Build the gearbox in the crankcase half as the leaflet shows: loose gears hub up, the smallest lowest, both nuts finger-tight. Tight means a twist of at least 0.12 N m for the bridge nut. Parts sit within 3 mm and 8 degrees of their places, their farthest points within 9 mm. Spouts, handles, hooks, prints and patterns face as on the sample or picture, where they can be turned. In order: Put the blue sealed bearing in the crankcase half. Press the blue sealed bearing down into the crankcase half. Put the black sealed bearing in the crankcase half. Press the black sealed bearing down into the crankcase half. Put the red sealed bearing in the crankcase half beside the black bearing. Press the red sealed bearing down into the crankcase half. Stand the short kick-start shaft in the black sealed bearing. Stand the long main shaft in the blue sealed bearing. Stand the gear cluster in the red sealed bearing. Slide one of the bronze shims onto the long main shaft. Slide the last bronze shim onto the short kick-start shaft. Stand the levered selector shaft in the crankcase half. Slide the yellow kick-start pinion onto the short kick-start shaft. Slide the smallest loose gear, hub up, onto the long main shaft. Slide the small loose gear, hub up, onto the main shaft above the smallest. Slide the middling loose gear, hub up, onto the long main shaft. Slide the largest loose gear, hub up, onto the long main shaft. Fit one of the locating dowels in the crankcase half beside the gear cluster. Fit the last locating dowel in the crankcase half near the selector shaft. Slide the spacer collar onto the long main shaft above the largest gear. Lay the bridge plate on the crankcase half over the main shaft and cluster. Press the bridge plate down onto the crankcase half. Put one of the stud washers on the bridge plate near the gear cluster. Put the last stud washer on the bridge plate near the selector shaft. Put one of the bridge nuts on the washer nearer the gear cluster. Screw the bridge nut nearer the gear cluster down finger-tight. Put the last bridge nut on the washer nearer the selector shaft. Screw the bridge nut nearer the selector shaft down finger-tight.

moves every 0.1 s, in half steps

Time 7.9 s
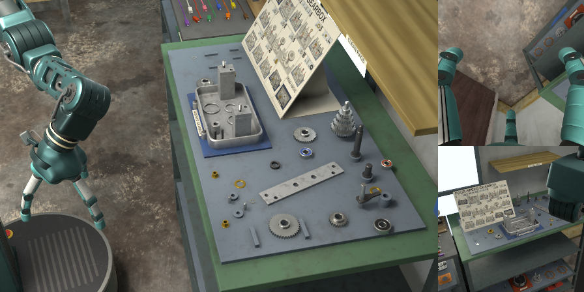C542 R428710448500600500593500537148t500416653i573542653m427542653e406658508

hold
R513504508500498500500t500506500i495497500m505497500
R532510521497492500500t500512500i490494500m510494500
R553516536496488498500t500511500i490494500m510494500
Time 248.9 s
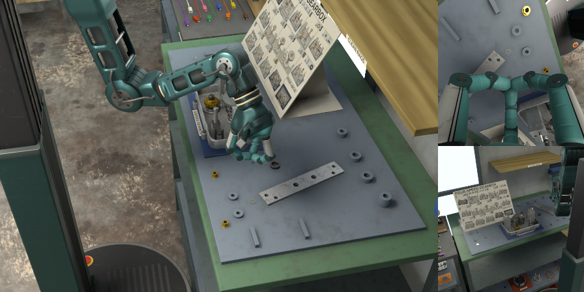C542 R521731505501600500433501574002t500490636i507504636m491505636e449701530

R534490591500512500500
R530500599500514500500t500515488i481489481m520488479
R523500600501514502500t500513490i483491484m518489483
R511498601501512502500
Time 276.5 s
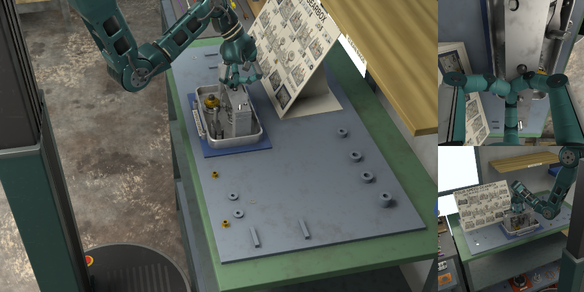C542 R514736582501600500405501531000t500489626i507504635m495503635e448700548

R504488502t500497511
R504478502t500499508i499500501m499501501
R500480500t500504502
R497490500t500505500
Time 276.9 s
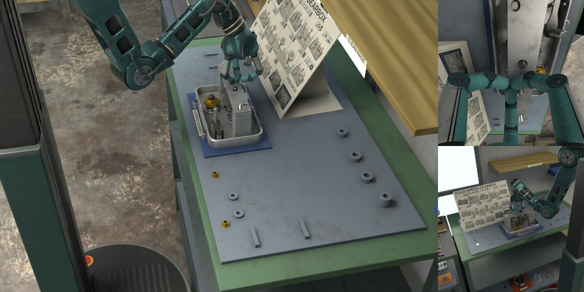C542 R514733582500600500405500531002t500489636i507504638m493504637e449700549

Rt500505500
Rt500505500
Rt500505500
Rt500502498i497498496m503498497
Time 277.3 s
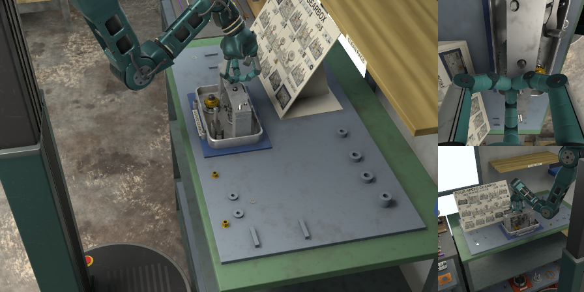C542 R514733582500600500405500531000t500492637i507504638m493504638e449700549

Rt500502498i496498496
R500500500
Rm504498497
hold
hold
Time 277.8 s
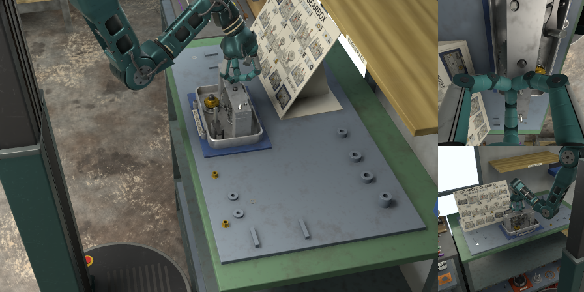C542 R514733582500600500405500531000t500492636i507504637m493504637e449700549

R497484512500496500500
R488468528500492500500t500496499i502501498m498501498
R477470554500486500500t500488500i511506499m489506499
R467480578500478500500t500483501i516509500m484509500
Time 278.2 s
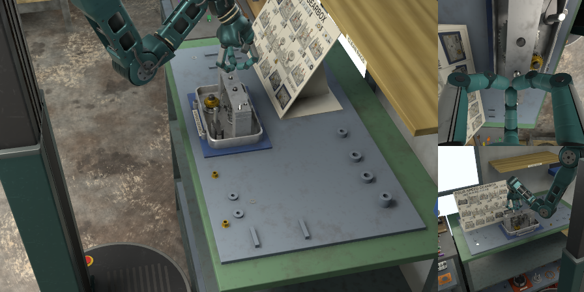C542 R510727591500600500403500523012t500485636i512507636m488507636e450699553

R461488593500472500500t500486501m486508501
R458492599501468502500
R459496596501464502500i503502500
R461496593500462500500m499500500
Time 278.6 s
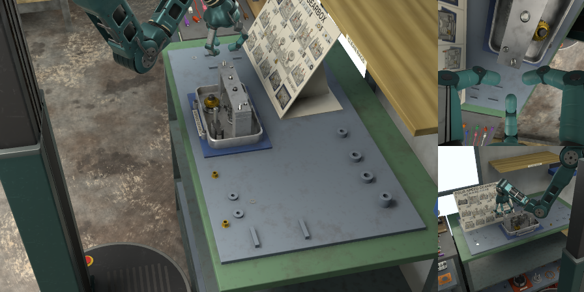C542 R501726612500600500400500497036t500474637i523513637m477513637e450697561

R462498587500462500500
R462502584503462500500
R464506583503464500500i499500500m501500500
R465510582501464502500
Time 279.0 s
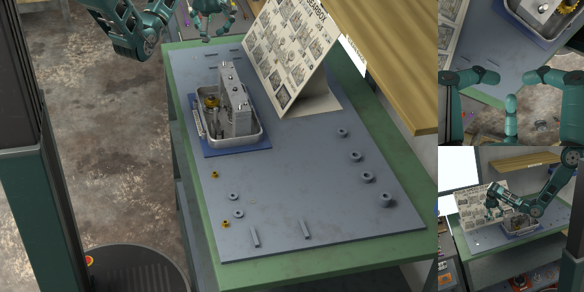C542 R493727631500600500405500469036t500474637i523513637m477513637e448694569

R465516582501462502500
R465524582503462500500
R466538579502462499500
R468554575502464499500
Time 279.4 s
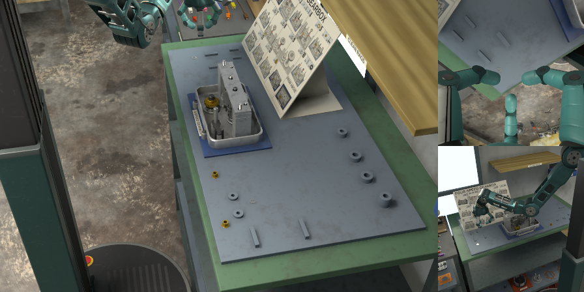C542 R485734648500600499418500443035t500474637i522513637m478513637e447689578

R474570566503464500500
R477584554503466500500
R484588536503472500500
R492582520503478500500
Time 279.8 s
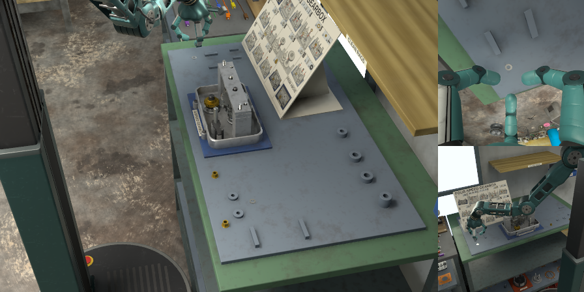C542 R481751659500600499433499425035t500474637i522513637m478513637e447685584

R497566510502484499500
R501548502502490499500
R502526499
hold
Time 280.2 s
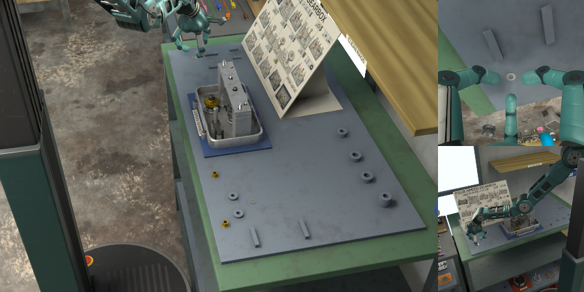C542 R481760660500600500438500421035t500474637i522513637m478513637e449683586

hold
hold
R496514501t500503500i497499500m503498500
R493528500t500505500i495497500m505497500
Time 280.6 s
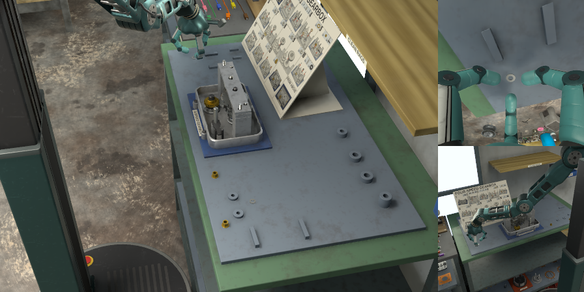C542 R480762660500600500438500421032t500475637i521512637m479512637e448683587

R494528499
R500520500t500504500i495497500m505497500
R500514500t500503500i495497500m505497500
Rt500503500i495497500m505497500
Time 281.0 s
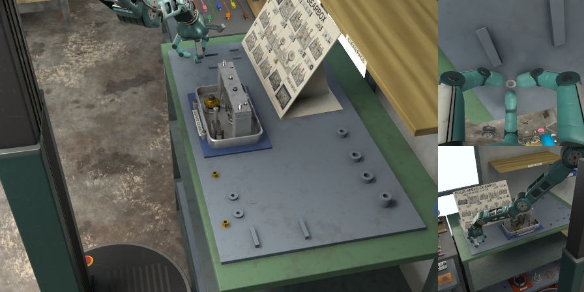C542 R480766660500600500438500421020t500481637i515509636m485509637e449681589

R499506498t500504500i496497500m504497500
Rt500504500i496497500m504497500
Rt500504500i496498500m504498500
Rt500504500i496498500m504498500
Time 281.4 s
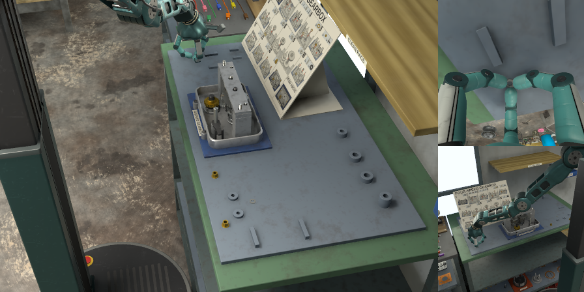C542 R480766660500600501438501421010t500485636i511506636m489506636e449680590

Rt500502500i498499500m502499500
Rt500501499i498499498m502499498
Rt500503497i495497496m505497496
Rt500505496i493496494m507496494
R500502497i493496495m507496495
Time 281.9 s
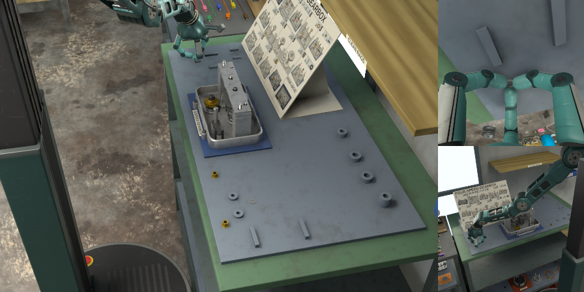C542 R480766660500600501438501421010t500485636i511506636m489506636e449680590

R500484497498502501500
R500462497498504501500
R502438496500508500500
R503422488500516500500
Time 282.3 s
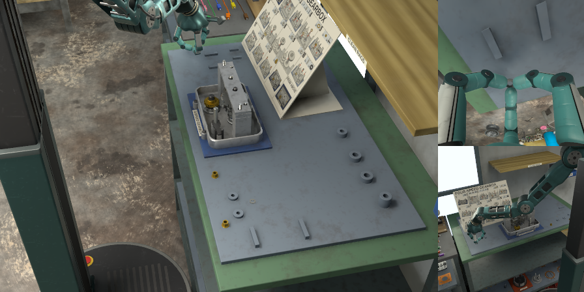C542 R480756659500600500434500424010t500485636i511506636m489506636e448684585

R506412478500522500500
R514408468500528500500
R522414452498532501500
R529426437498534501500
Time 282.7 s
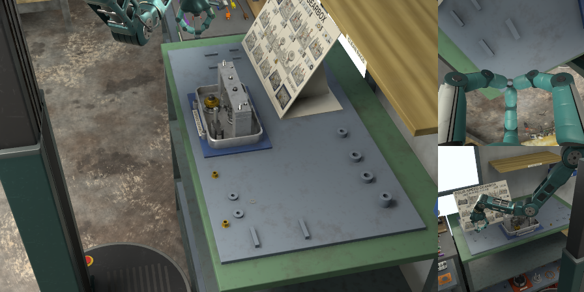C542 R483737651500600501420500440010t500485636i511506636m489506636e446689579

R535444423497536500500
R540462412497536500500
R542480405498536501500
R544492404498536501500
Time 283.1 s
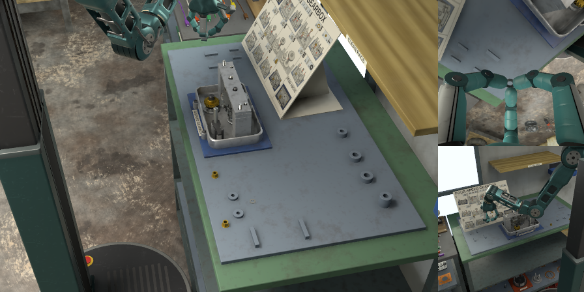C542 R492730631500600501407500464010t500485636i511506636m489506636e447693570

R544498407497532500500
R538500413497528500500
R532500425497522500500
R527500438500518500500
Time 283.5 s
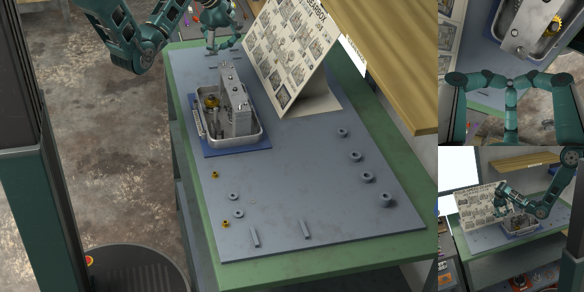C542 R500729613500600501401500483010t500485636i511506636m489506636e448697561

R522502452500512500500
R519502462499508498500
R515506469497506500500
R510510476498504501500
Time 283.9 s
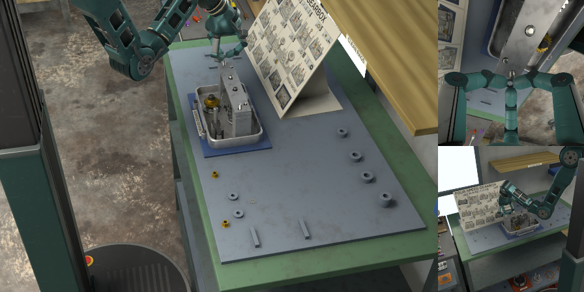C542 R504731605500600500401500490010t500485636i511506636m489506636e448698557

R507506485500502500500
hold
R500500500
hold
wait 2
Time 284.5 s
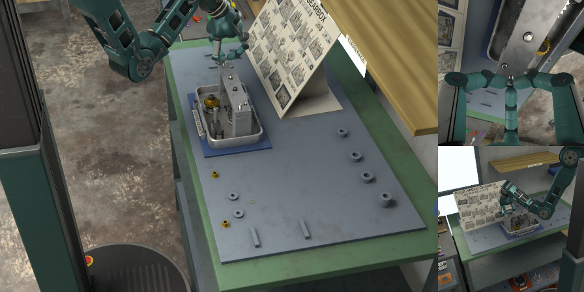C542 R504731604500600500400500490010t500485636i511506636m489506636e448699555

R497502500
R496504501
R496508501
R497512500
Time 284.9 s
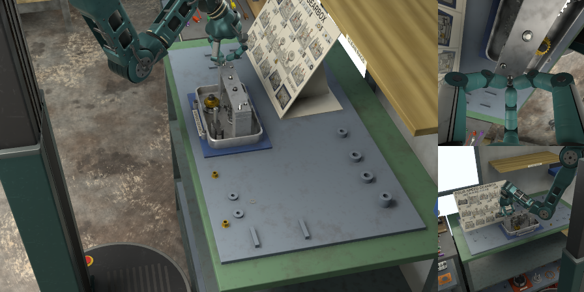C542 R504732604500600500400500490010t500485636i511506636m489506636e447699555

R498516501
R500520500
hold
hold
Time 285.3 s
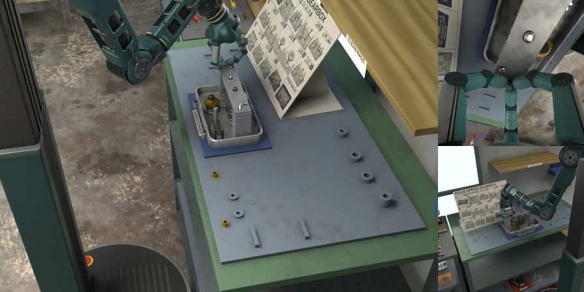C542 R503735604500600500400500490010t500485636i511506636m489506636e446699554

R500500500
hold
Rt500503498i495497497m505497497
Rt500501499i498499499m502499499
R500502500t500499500i501500500m499500500
Rt500498500i501501500m499501500
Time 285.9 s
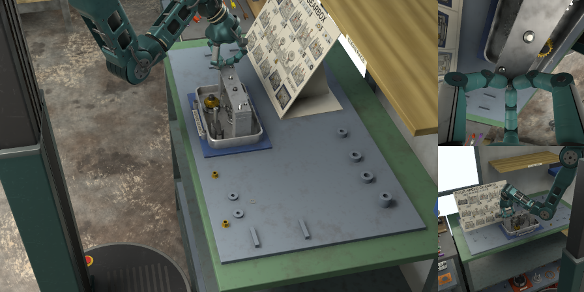C542 R503735604500600500400500490010t500485636i511506636m489506636e446699554

R500502500t500497500i502501500m498501500
Rt500497500i505503500m495503500
hold
hold
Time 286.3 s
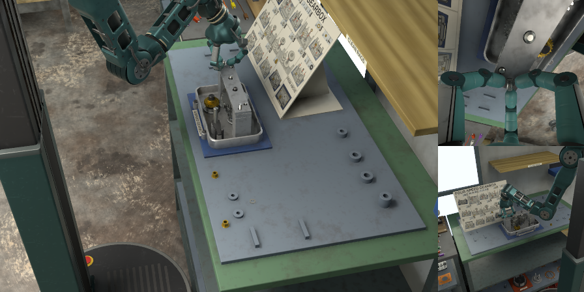C542 R503736604500600500400500490017t500482636i514508636m486508636e446699554

hold
R500484500t500498500i503501500m498501500
R498472497t500493500i507504500m494504500
R491474487500502500500
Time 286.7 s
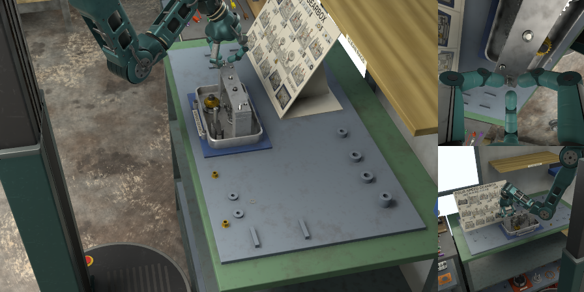C542 R503733604500600500400500490025t500479636i518510636m483510636e447699555

R482482478500504500500
R477490472
R473494466498504501500
R467498457498506501500
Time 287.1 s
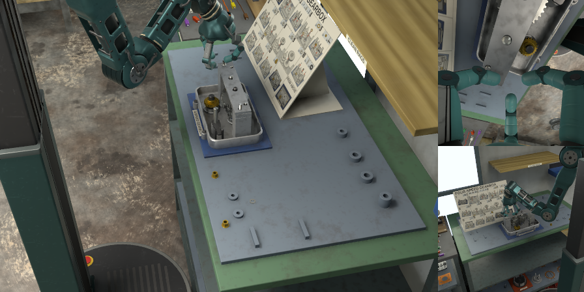C542 R499730599500600500400500492035t500474636i522513636m478513636e443701551

R460500448500508500500
R460500430500510500500
R465502414500514500500
R484502403498516501500
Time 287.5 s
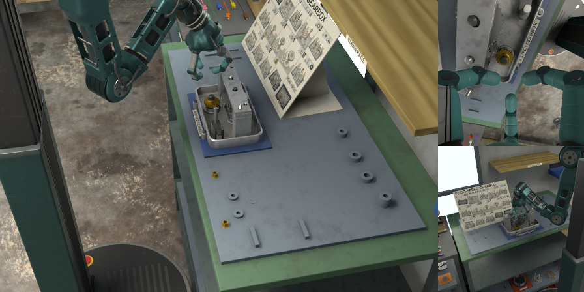C542 R490730583500600501400500501035t500474636i523513636m478513636e434703539

R501502398498516501500
R516502399498518501500
R525504401498518501500
R531504403499518498500
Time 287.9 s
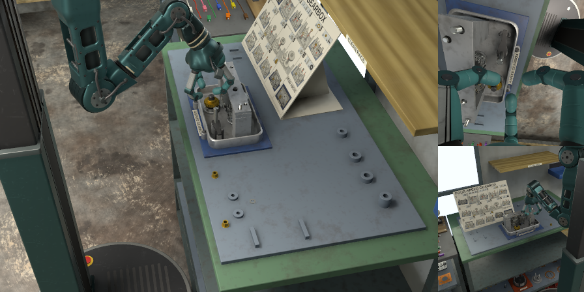C542 R493730561499600501401499514035t500474636i523513636m478513636e426703532

R537502404499520498500
R540502405497520500500
R544502407497520500500
R546506407499520498500
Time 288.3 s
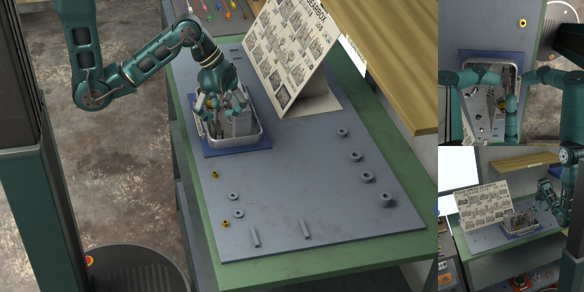C542 R501731540500600500404499529035t500474636i523513636m478513636e427703534

R546508407499520498500
R545514408498520501500
R544520411497518500500
R542530415499518498500
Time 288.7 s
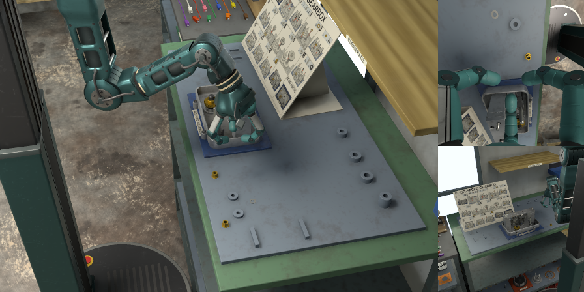C542 R510733522499600501409499542035t500474636i523513636m478513636e436703534

R542542418499520498500
R536558427497520500500
R531570441497516500500
R522576459499510498500
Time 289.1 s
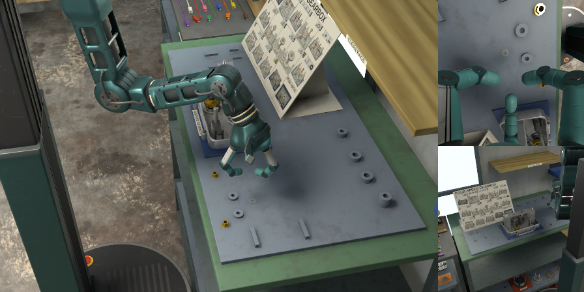C542 R519746503499600500417499555035t500474636i523513636m478513636e443702531

R514572475499506498500
R506560488
R502544496
R501524502
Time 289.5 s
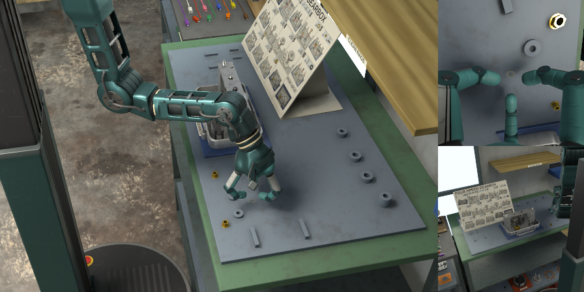C542 R521759499499600500418499557035t500474636i523513636m478513636e444702530

R500508503
hold
hold
R498514501500502500500t500504500i498499500m502499500
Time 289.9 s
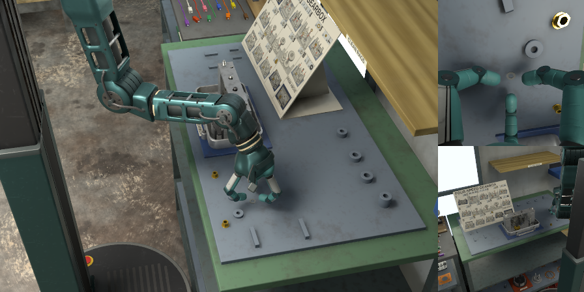C542 R521760500500600500418500557035t500474636i523513636m478513636e444702530

R498526501t500506500i496498500m504498500
R498526501
R501520502t500504500i496498500m504498500
R501514502t500503500i496498500m504498500
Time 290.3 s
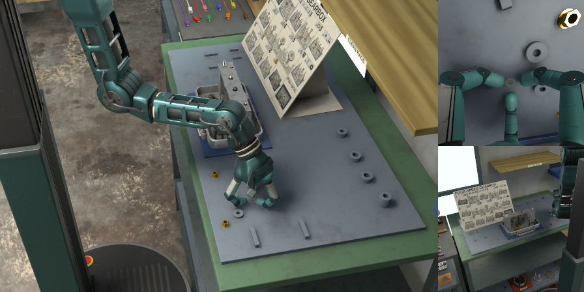C542 R521765500500600500419500558025t500480636i519511636m482511636e444702530

R500508500t500503500i496498500m504498500
Rt500503500i496498500m504498500
R499504498t500503500i496498500m504498500
Rt500503500i496498500m504498500
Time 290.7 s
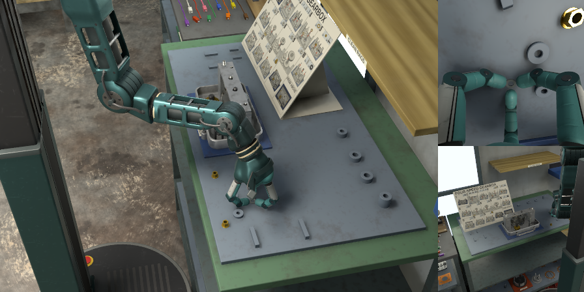C542 R521766500500600500418500558016t500484636i515508636m486508636e444702530

R500504500500500500500t500503501i496498501m504498501
Rt500503501i496498501m504498501
Rt500504501i496498501m504498501
Rt500500499i499499499m501499499
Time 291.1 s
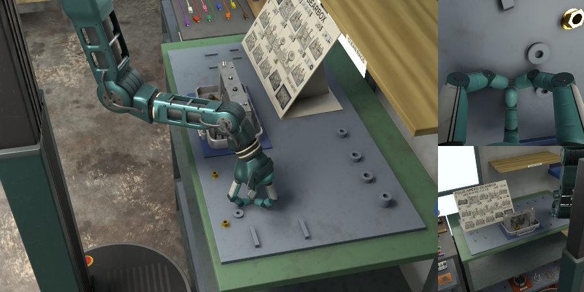C542 R521766500500600500418501558010t500486637i512507637m489506637e444702530

Rt500502497i496498496m504498496
R498504501t500504496i494496494m506496494
R498488501
R498468501
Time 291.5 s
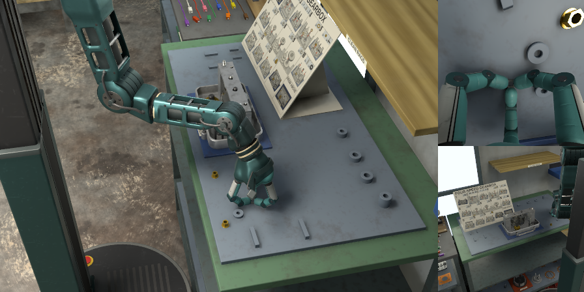C542 R521766500500600500419500558010t500486636i512507636m489506636e444702530

R500446503
R497432507500498500500
R498420514
R498412524500496500500
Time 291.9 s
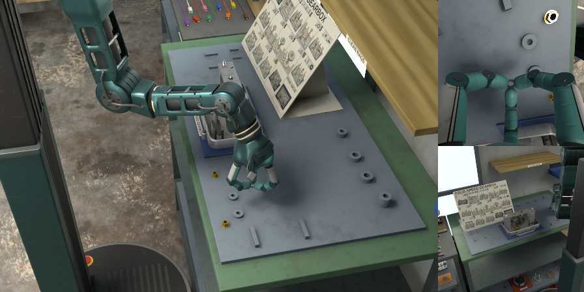C542 R521751502500600500418501557010t500486636i512507636m489506636e443702530

R496412540
R494420554501496502500
R492436570501496502500
R490452586501496502500
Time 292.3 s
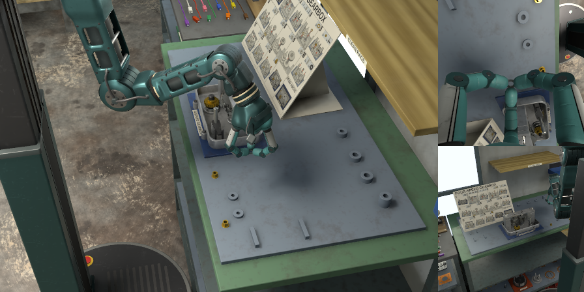C542 R519733513501600500416501555010t500486636i512507636m489506636e444702532

R489472594501496502500
R490488599
R490498596501498502500
R492500587501496502500
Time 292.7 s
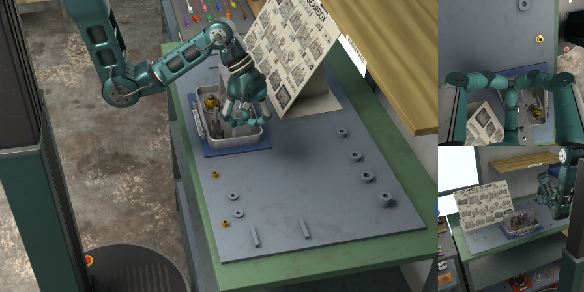C542 R517730534500600500415501553010t500486636i512507636m489506636e443702536

R493500572
R492500557
R494500546
R496502540500498500500
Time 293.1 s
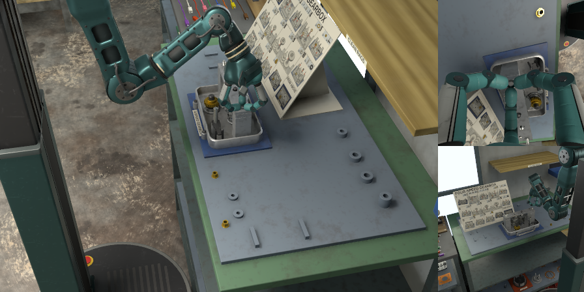C542 R515730548500600500414500552010t500486636i512507636m489506636e444702539

R498506531
R499508526
R499506516
hold
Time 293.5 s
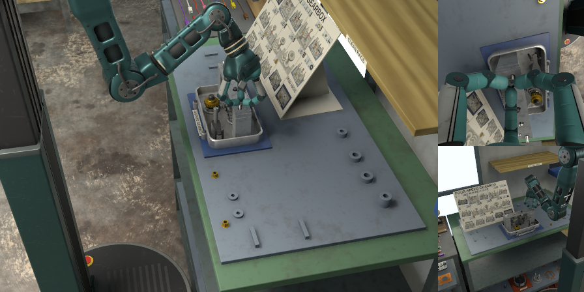C542 R515731554500600499414500551010t500486636i512507636m489506636e444702540

hold
hold
hold
hold
R498502501
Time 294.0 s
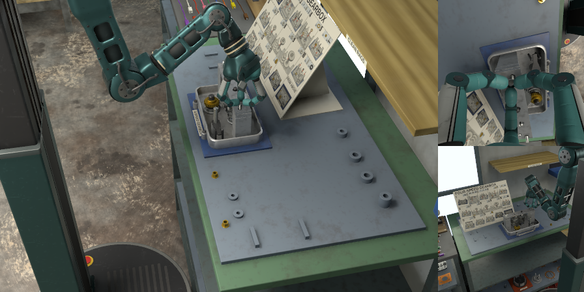C542 R515731553500600500414500551010t500486636i512507636m489506636e444702540

R498508501
R498512501
R497516500
R499518498
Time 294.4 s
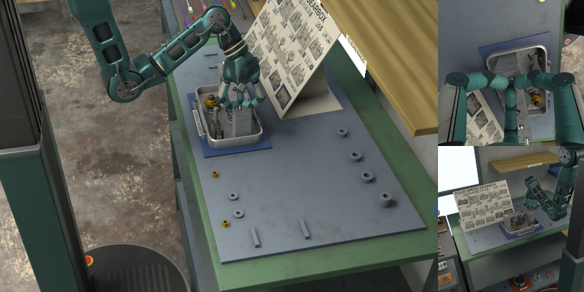C542 R514733554500600500414500551010t500486636i512507636m489506636e443702540

R500512500
R500506500
hold
hold
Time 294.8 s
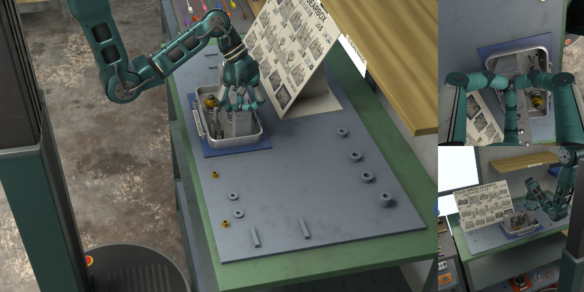C542 R514735554500600500414500551010t500486636i512507636m489506636e443702540

Rt500503498i495497497m505497497
R500500500t500501499i498499499m502499499
R500502500t500499500i501500500m499500500
Rt500498500i501501500m499501500
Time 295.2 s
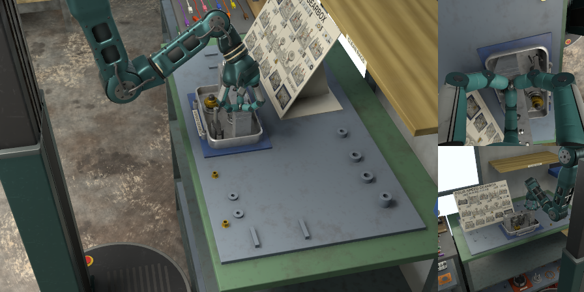C542 R514735554500600500414500551010t500486636i512507636m489506636e442702539

R500502500t500497500i502501500m498501500
Rt500496500i504502500m496503500
hold
hold
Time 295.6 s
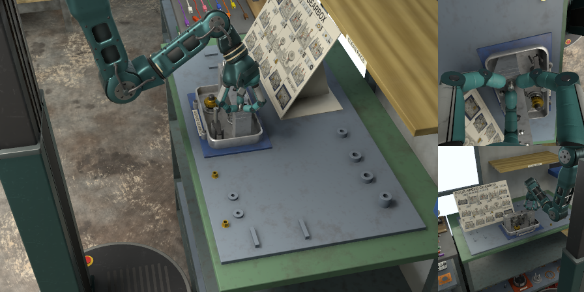C542 R514736554500600500414500551018t500482636i515509636m485509636e442702539

R500484500t500498500i502501500m497502500
R499472498t500494500i506503500m494504500
R493474487500502500500
R488484477500504500500
